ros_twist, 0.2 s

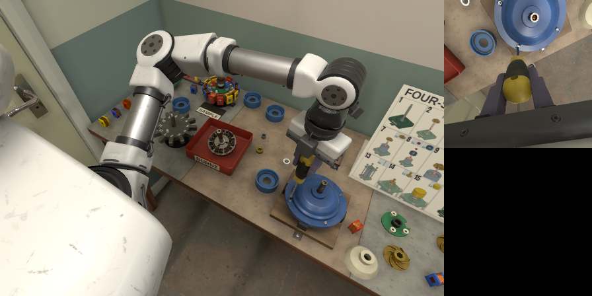R 579 -251 1030, 0 0 -100, -28 -96 0, 30. Base. Camera 199 -266 1499, 54 34 -77, 53 -85 -1

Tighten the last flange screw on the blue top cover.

twist: {linear: {x: -0.001, y: -0.005, z: -0.001}, angular: {x: -0.01, y: 0.00, z: 2.15}}
gripper: {position: 0.020}
cmd_vel: {linear: {x: 0.000, y: 0.000}, angular: {z: 0.00}}
